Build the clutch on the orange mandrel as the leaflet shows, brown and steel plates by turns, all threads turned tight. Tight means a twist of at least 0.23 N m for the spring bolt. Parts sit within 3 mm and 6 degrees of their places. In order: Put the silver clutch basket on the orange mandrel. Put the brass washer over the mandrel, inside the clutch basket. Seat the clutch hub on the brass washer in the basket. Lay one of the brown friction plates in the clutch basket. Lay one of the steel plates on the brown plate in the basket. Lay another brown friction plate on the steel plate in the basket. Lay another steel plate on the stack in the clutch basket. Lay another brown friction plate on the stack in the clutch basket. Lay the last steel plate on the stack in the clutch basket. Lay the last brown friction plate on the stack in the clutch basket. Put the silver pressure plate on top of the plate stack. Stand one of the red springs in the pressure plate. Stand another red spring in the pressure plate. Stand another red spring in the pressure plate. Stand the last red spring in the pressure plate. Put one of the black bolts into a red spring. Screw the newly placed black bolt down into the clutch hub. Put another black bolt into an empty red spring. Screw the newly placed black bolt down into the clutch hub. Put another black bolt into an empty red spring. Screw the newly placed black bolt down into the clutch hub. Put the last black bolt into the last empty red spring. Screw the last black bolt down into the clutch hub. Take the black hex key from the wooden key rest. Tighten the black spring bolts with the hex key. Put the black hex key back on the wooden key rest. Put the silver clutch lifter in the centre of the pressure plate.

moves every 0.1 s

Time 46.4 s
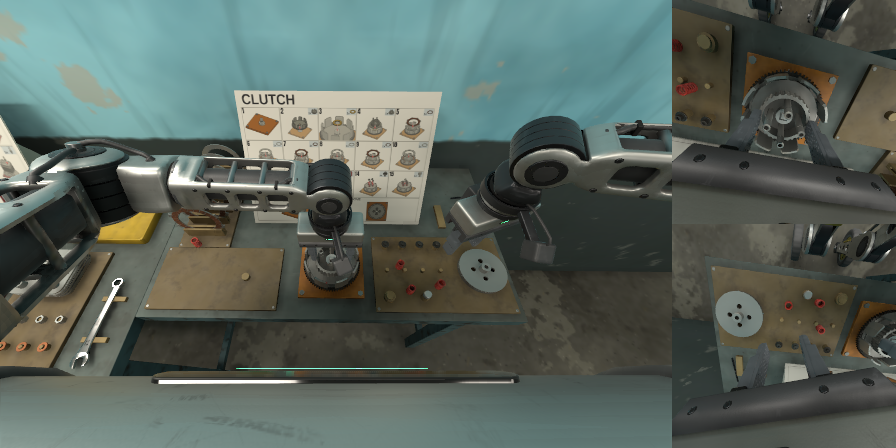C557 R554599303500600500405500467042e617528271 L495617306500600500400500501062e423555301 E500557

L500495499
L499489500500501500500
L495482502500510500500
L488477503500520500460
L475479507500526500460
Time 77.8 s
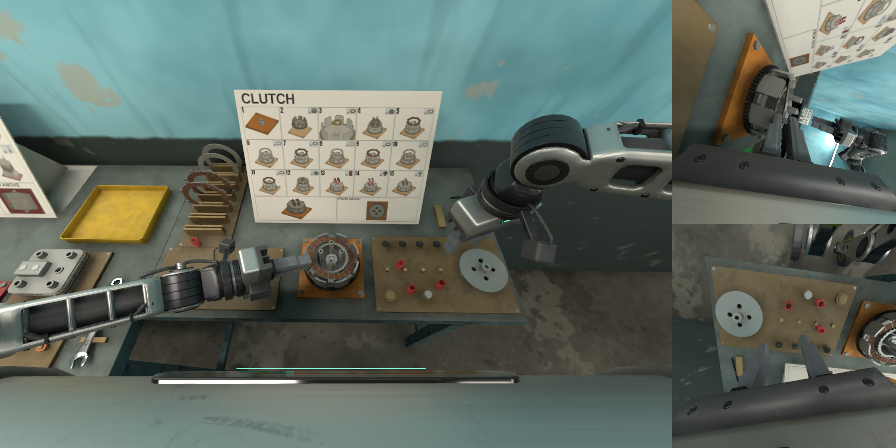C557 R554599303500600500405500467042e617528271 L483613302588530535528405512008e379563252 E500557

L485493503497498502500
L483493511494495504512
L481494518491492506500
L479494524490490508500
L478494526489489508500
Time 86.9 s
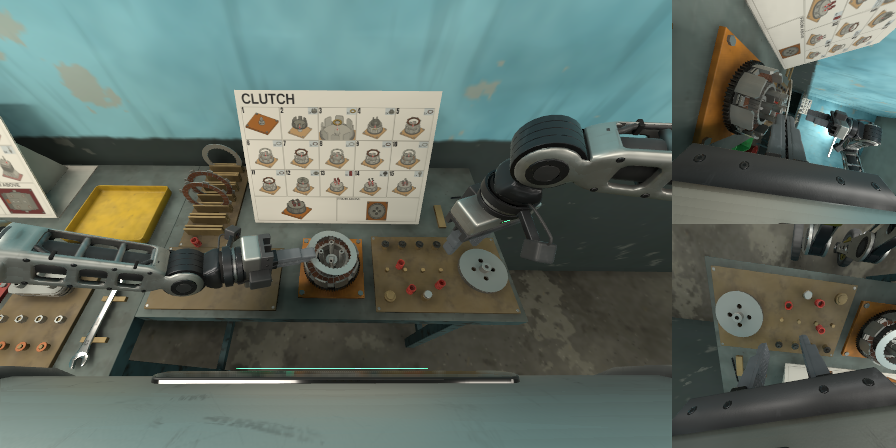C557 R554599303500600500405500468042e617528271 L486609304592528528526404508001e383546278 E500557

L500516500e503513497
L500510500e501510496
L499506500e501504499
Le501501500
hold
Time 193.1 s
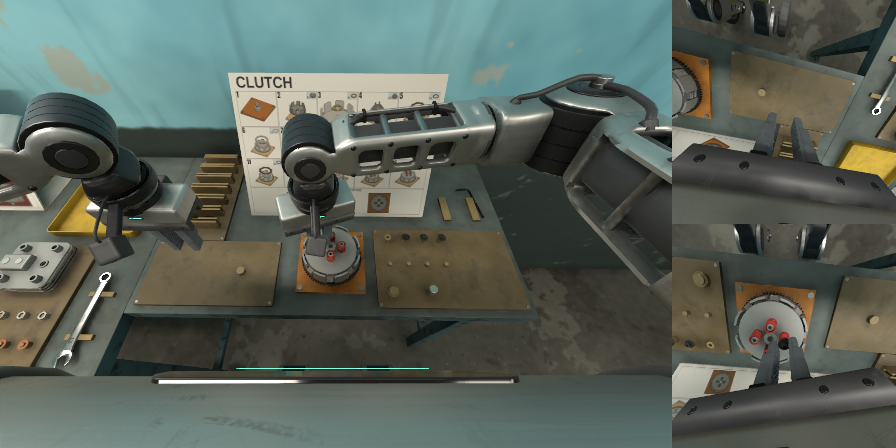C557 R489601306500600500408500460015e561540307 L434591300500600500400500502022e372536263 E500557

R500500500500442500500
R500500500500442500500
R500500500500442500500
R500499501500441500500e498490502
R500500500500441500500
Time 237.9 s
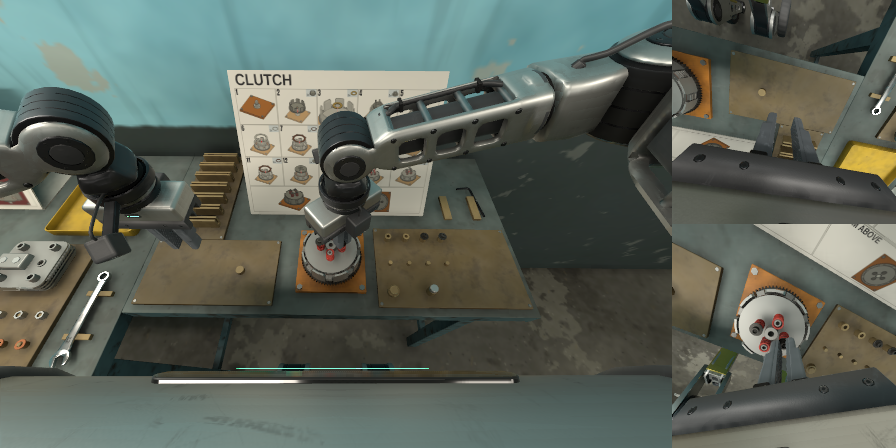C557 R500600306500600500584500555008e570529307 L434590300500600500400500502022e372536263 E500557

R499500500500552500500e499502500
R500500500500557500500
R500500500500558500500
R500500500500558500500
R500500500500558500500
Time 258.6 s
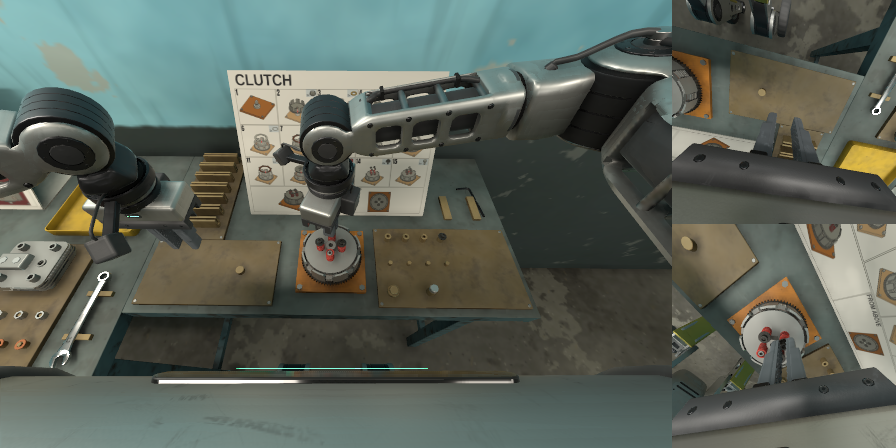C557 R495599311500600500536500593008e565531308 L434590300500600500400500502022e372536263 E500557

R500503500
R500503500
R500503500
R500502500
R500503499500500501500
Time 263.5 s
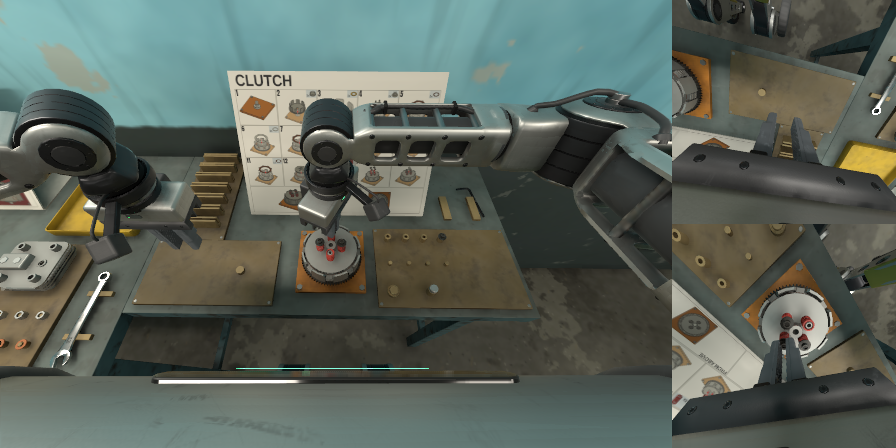C557 R495600312500600500445500417008e566544306 L434590300500600500400500502022e372536263 E500557

R500501500500555500500
R500501500500554500500
R500501500500554500500
R499501500500555500500e500509497
R499501500500555500500
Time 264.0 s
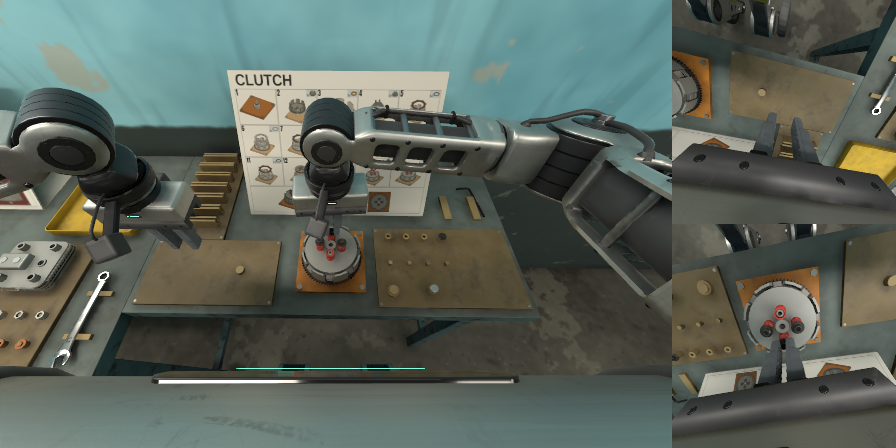C557 R495599312500600500400500506008e566549304 L434590300500600500400500502022e372536263 E500557

R500501500500554500500
R500501500500554501500
R500501500500554500500e499510496
R500501500500549500500
R500501500500541500510
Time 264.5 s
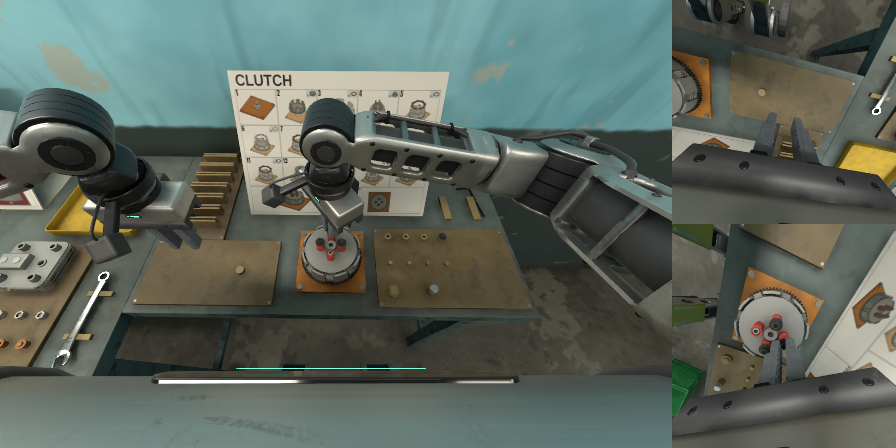C557 R495600312500600500451500587008e566555302 L434590300500600500400500502022e372536263 E500557

R500501500500524500507
R500501500500508500500
hold
R500500500500497500500
R500500500500481500500
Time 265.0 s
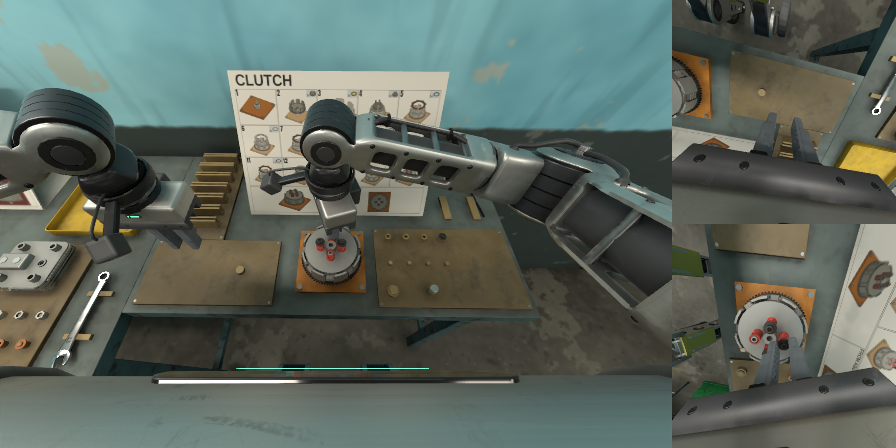C557 R495600311500600500469500595015e565556301 L434590300500600500400500502022e372536263 E500557

R500500500500464500500
R500499500500452500500e502486506
R500499500500445500500
R500500500500442500500
R500500500500442500500
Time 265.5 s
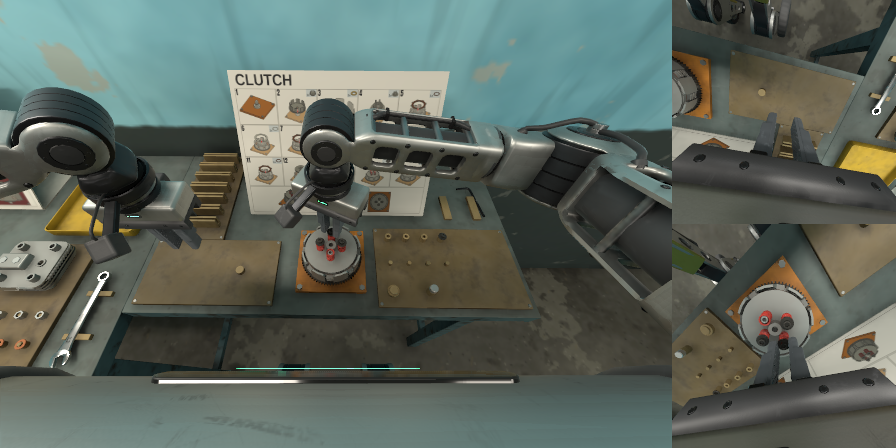C557 R495600312500600500406500535015e566550304 L434590300500600500400500502022e372536263 E500557

R500500500500442500500
R500500500500441500500
R500500500499441500500e501487504
R500500500499442500500
R500500500500442500500
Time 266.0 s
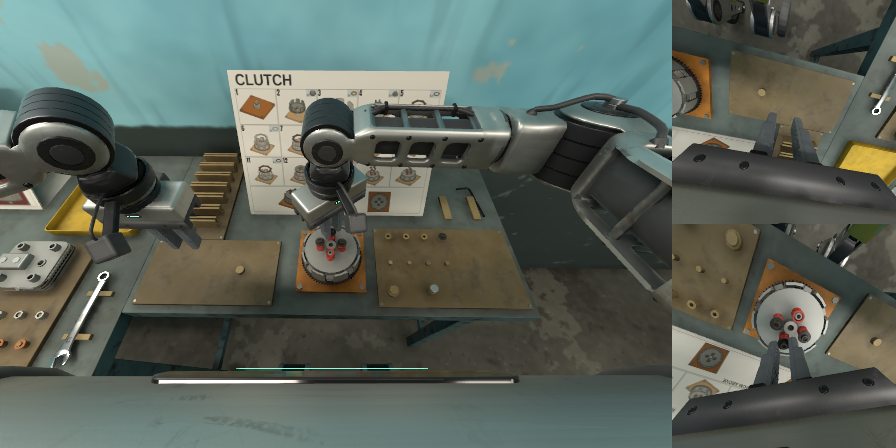C557 R495600311500600500427500431015e567544305 L434590300500600500400500502022e372536263 E500557

R500500500500442500500
R500499500500442500500
R500500500500442500500e498488503
R500500500500442500500
R500500500500441500500
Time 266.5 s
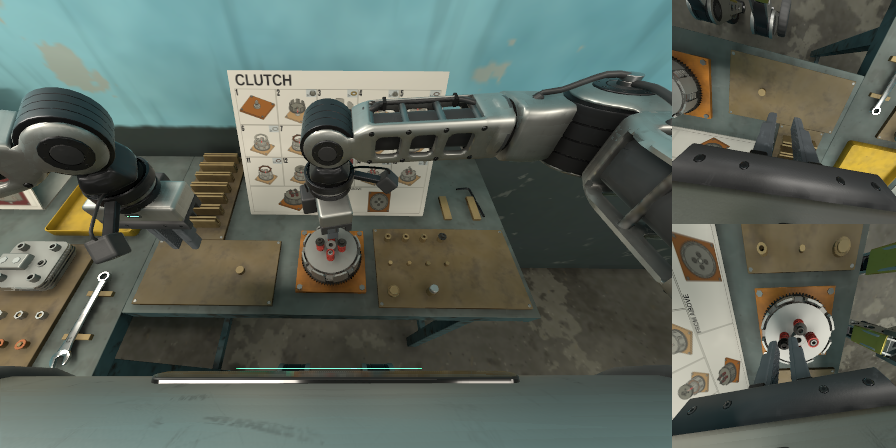C557 R495600311500600500529500404015e566539307 L434590300500600500400500502022e372536263 E500557

R500500500500441500500
R500500500500442500500
R500500500500442500500
R499500500500442500500
R499500500500442500500e498490502
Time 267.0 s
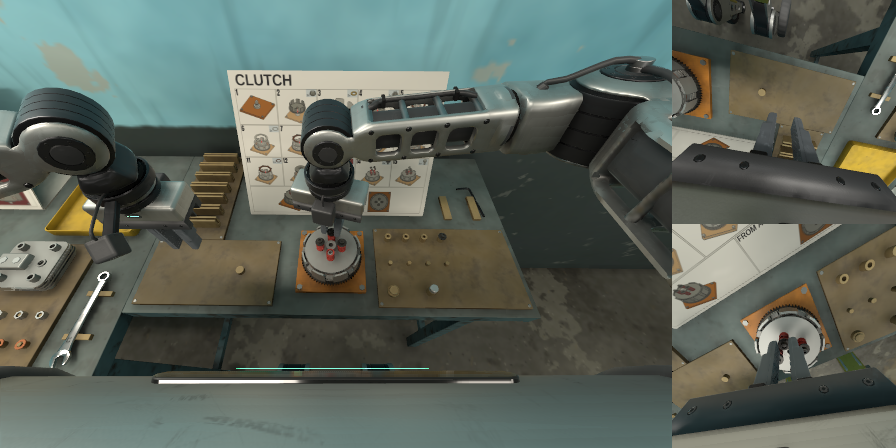C557 R495600311500600500599500483015e566536307 L434590300500600500400500502022e372536263 E500557

R500500500500443500500
R500500500500448500500
R501500500499456500500
R500500500500474500500
R500500501500491500500
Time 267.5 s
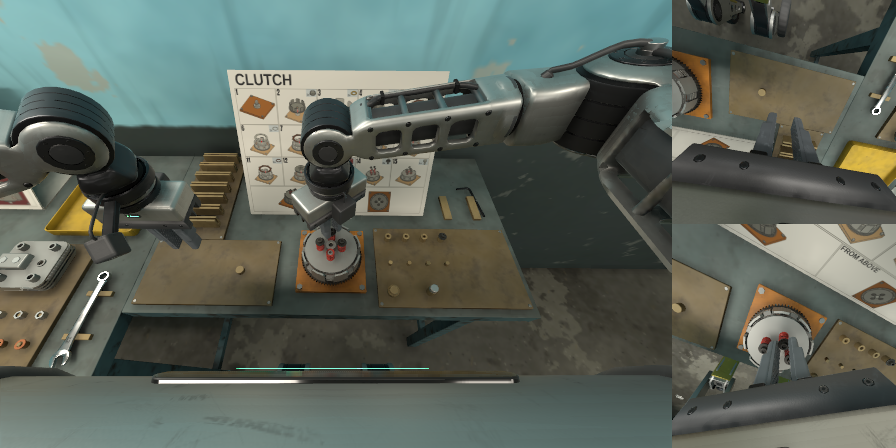C557 R495600311500600500578500563015e566533308 L434590300500600500400500502022e372536263 E500557

hold
hold
R500500500500501500485
hold
hold
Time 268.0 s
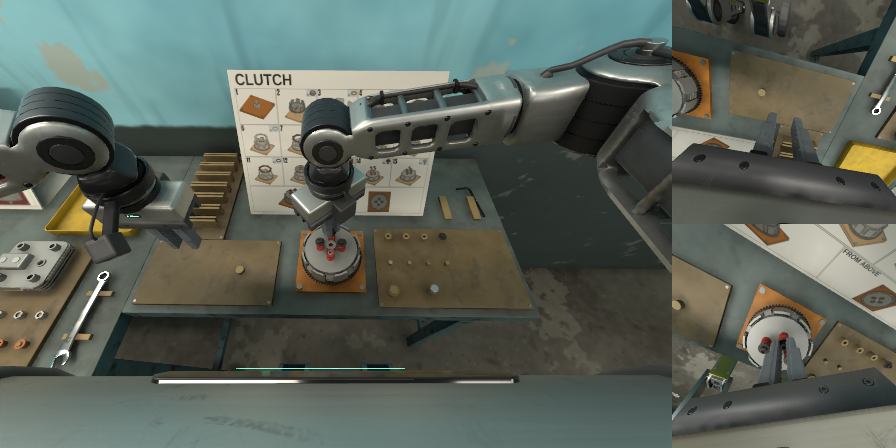C557 R495600312500600500577500563009e566533308 L434590300500600500400500502022e372536263 E500557

hold
R500500500500503500500
R500500500500518500500
R500500500500536500500
R500500500500549500500
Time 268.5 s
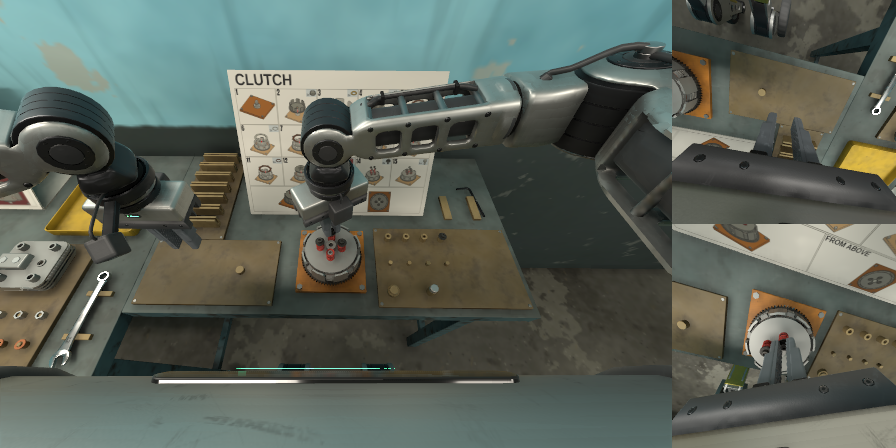C557 R495600312500600500592500539009e566534308 L434590300500600500400500502022e372536263 E500557

R500500499500555500500e501504499
R500500499500557500500
R499500500500558500500
R499500500500558500500
R499500500500558500500e501506499
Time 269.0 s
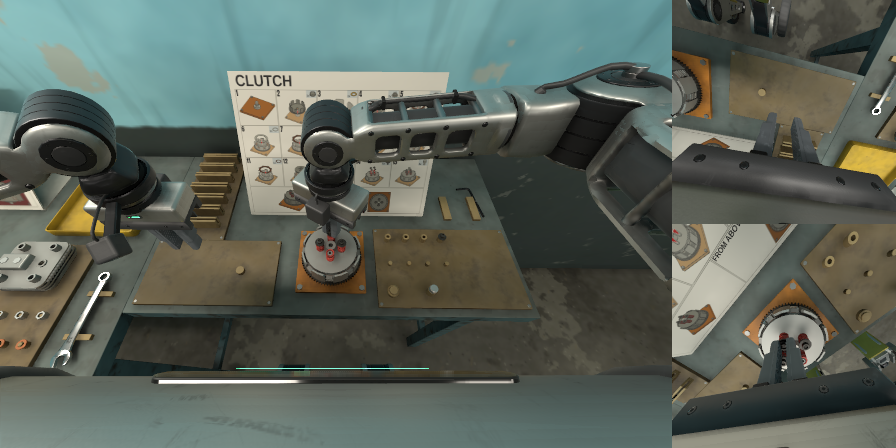C557 R495600312500600500578500438009e566538307 L434590300500600500400500502022e372536263 E500557

R500500500500559500500
R500500500500559500500
R499500500500558500500
R499500500500558500500e499505499
R499499500500558500500
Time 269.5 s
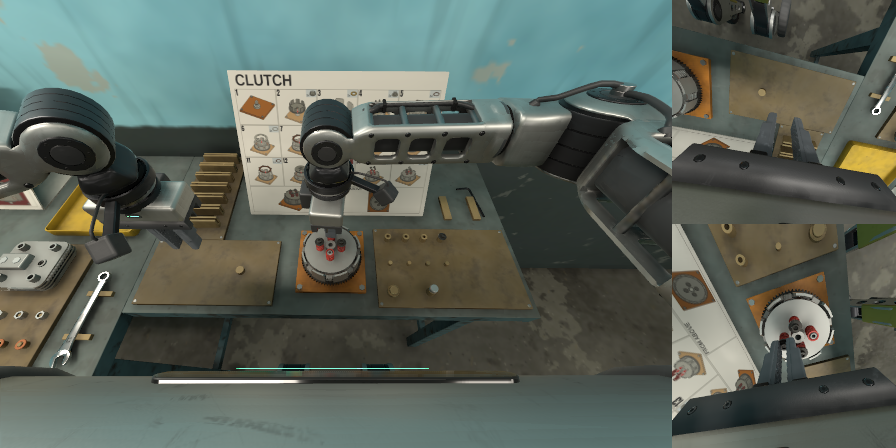C557 R495600311500600500479500402009e566542306 L434590300500600500400500502022e372536263 E500557

R499499500500558500500
R500499500500559500500
R500499500501559501500
R500499500501558500500
R500499501500558500500e498507498
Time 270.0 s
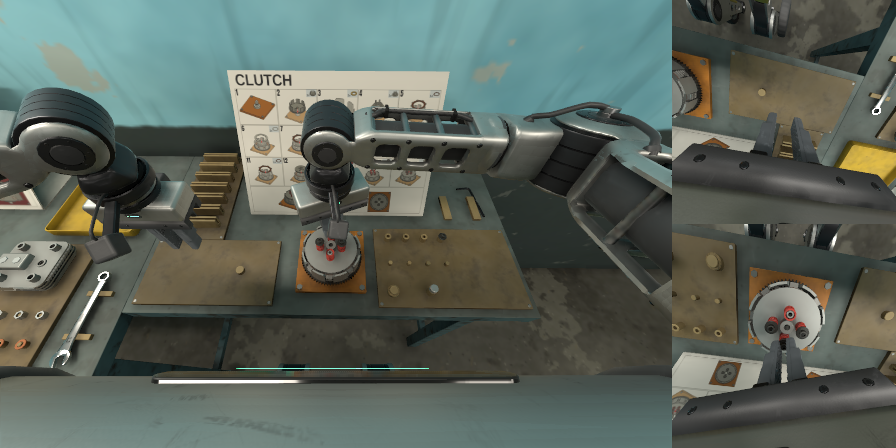C557 R495600311500600500403500475009e566548305 L434590300500600500400500502022e372536263 E500557

R500499501500558500500
R500499500500559500500
R500499500500559500500
R500499500501557500500
R500499500501552500500e498510496
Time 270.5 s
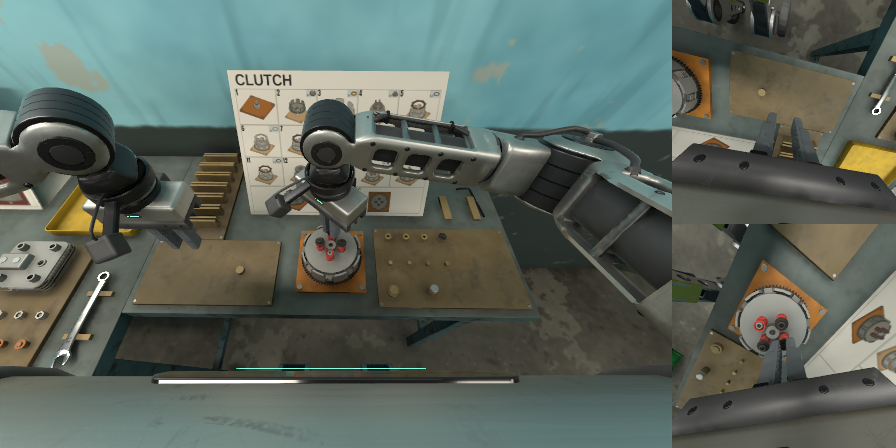C557 R495600311500600500434500576009e566554302 L434590300500600500400500502022e372536263 E500557

R500499501500544500510
R500499501500526500506
hold
hold
R500501499500496500500
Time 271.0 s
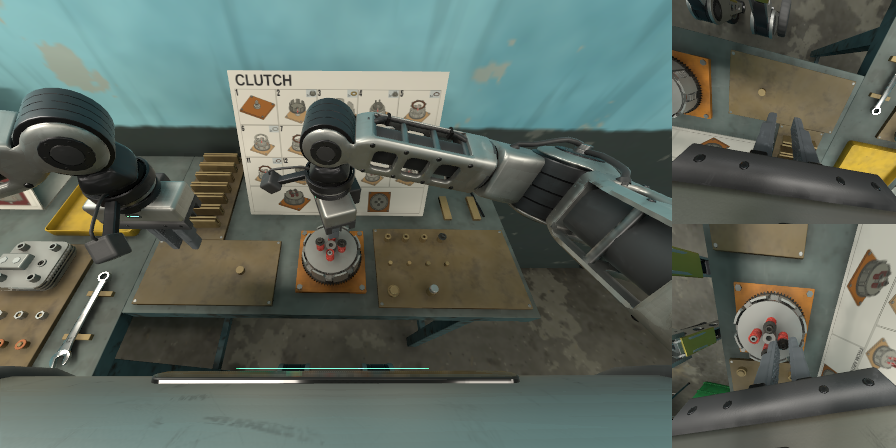C557 R495599312500600500471500596015e565556301 L434590300500600500400500502022e372536263 E500557

R500501499500481500500
R500500500500464500500e502488505
R500499500500452500500
R500500500500445500500
R500500500499442500500
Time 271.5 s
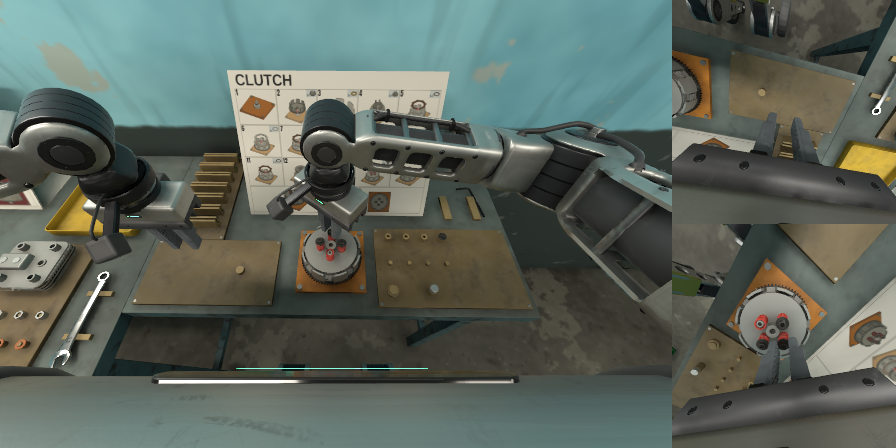C557 R495600311500600500416500555015e566551303 L434590300500600500400500502022e372536263 E500557

R500500500500442500500
R500500500500442500500
R500500500500442500500e500487504
R500500500499442500500
R500500500500441500500
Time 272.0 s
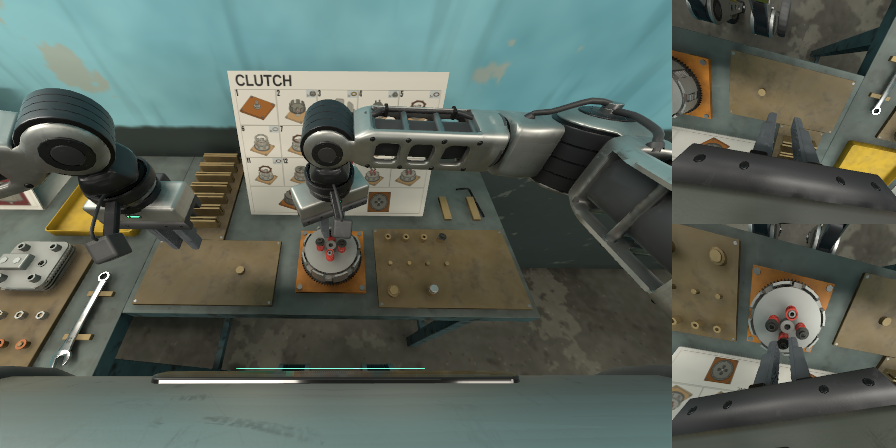C557 R495600311500600500414500449015e567545305 L434590300500600500400500502022e372536263 E500557

R500500500500441500500
R500500500500442500500
R500500500500442500500
R500500500500442500500e499489503
R500500500500442500500
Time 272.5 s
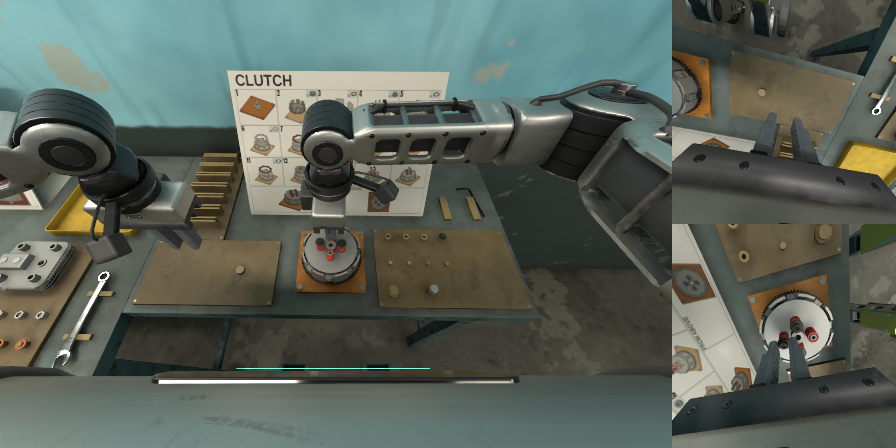C557 R495600311500600500507500400015e566541306 L434590300500600500400500502022e372536263 E500557

R500499500500442500500
R500499500500441500500
R500500500500441500500
R500500500500442500500e498490502
R500500500500442500500
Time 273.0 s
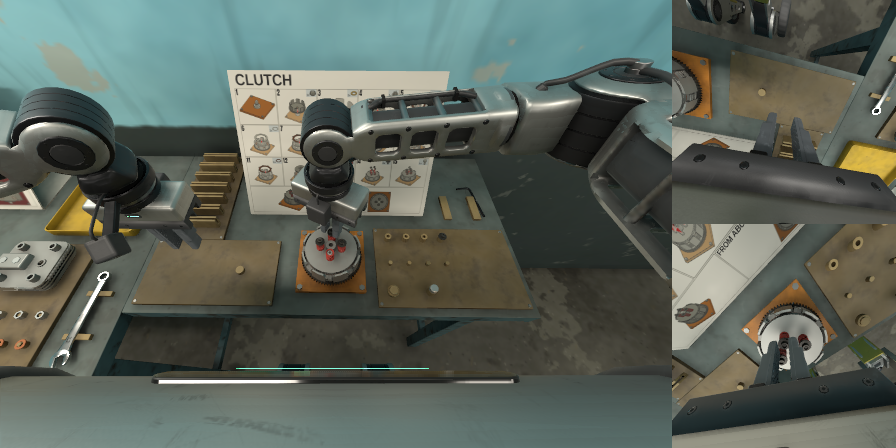C557 R495599311500600500592500462015e566536307 L434590300500600500400500502022e372536263 E500557

R500500500500442500500
R500500500500443500500
R500500500500448500500
R500500500500456500500
R500500500500474500500
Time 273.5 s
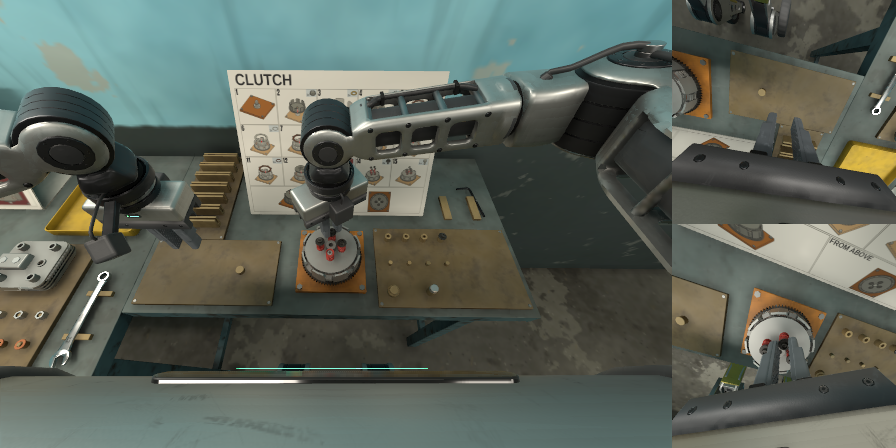C557 R495600312500600500582500557015e566533308 L434590300500600500400500502022e372536263 E500557

hold
R500500500500499500500
hold
R500500500500500500485
hold
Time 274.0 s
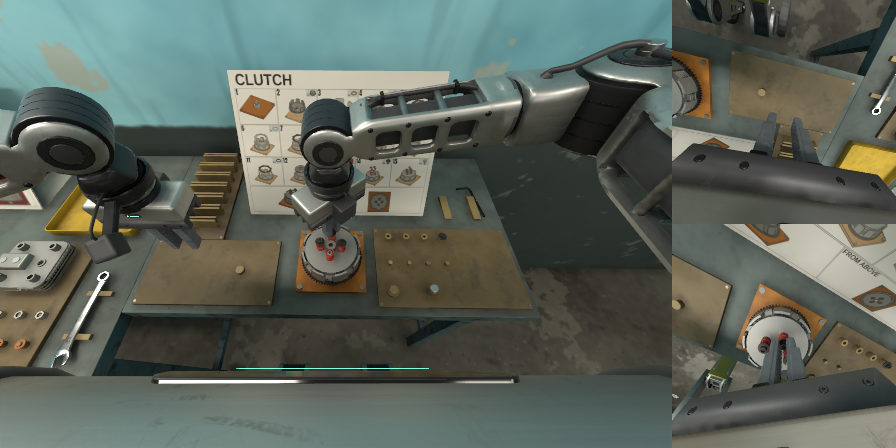C557 R495599312500600501577499564009e566533308 L434590300500600500400500502022e372536263 E500557

hold
hold
R500500500500503500500
R500500500500519500500
R500500500500536500500e500501500
R500500500500548500500
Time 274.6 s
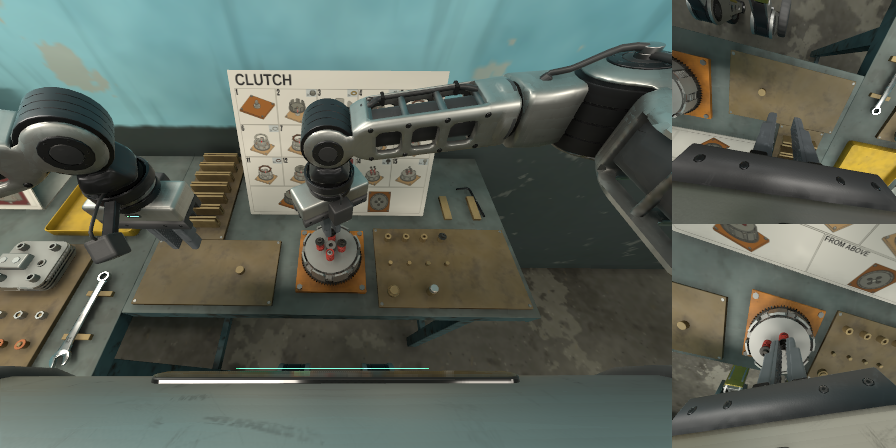C557 R495599312500600500592500540009e566534308 L434590300500600500400500502022e372536263 E500557

R500500500500555500500
R499500499500558500500
R499500499500558500500e501505499
R499500500500558501500
R499500500500558501500
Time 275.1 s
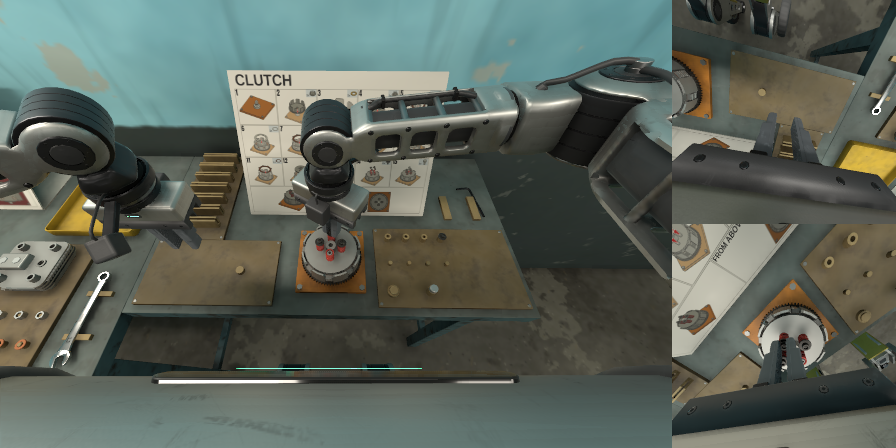C557 R495600312500600500578500438009e566537307 L434590300500600500400500502022e372536263 E500557

R499500500500559500500
R499500500500559500500e500506499
R499500500500558500500
R499500500500558501500
R499500500500558501500
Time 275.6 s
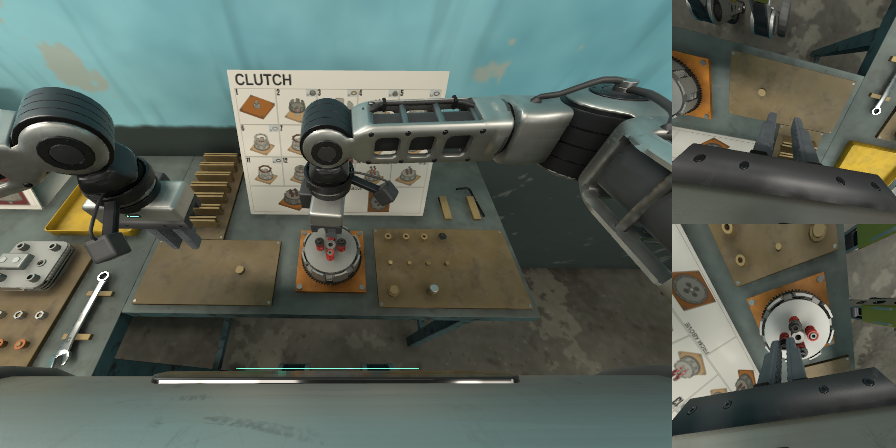C557 R495600311500600500479500402009e566541306 L434590300500600500400500502022e372536263 E500557

R499500500500558500500
R499500500500559500500e500507498
R499500500500559500500
R500500500500558500500
R500500500501558500500
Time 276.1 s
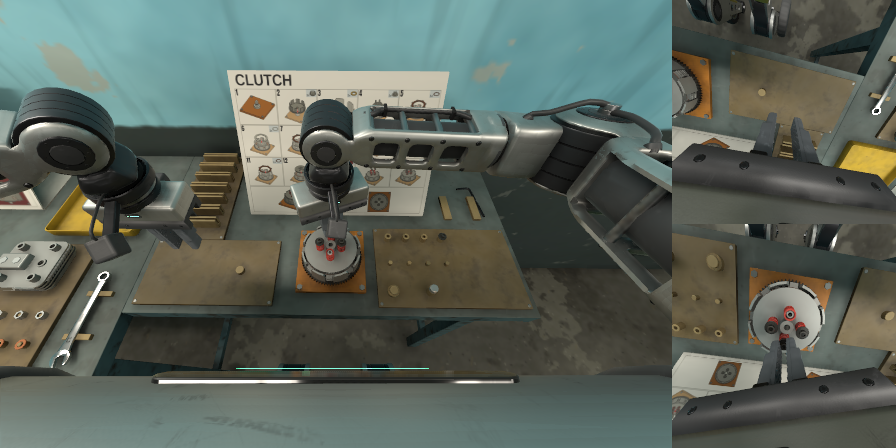C557 R495600311500600500403500475009e566547305 L434590300500600500400500502022e372536263 E500557

R500500501501558500500
R500500501500558500500e500511496
R500500501500559500500
R500500500500558500500e499510496
R500500500501552500500
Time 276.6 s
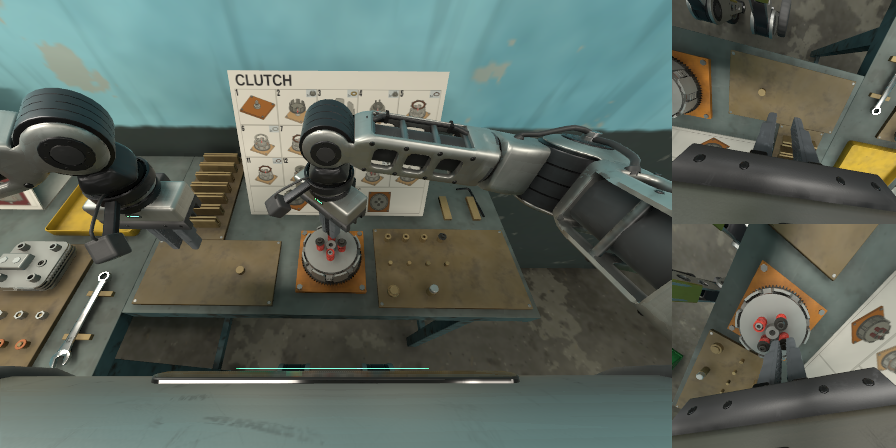C557 R495600311500600500435500576009e566553302 L434590300500600500400500502022e372536263 E500557

R500500500501543500510
R500500500500526500506
hold
hold
R500500500500497500500
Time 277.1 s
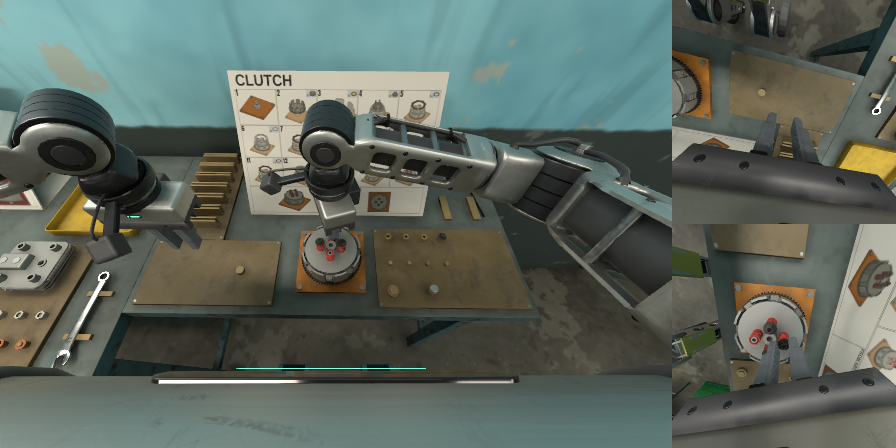C557 R495600311500600500471500596015e565556301 L434590300500600500400500502022e372536263 E500557

R500500500500481500500
R500500500500464500500
R500500500500452500500e503487505
R500501500500445500500
R500500500500442500500
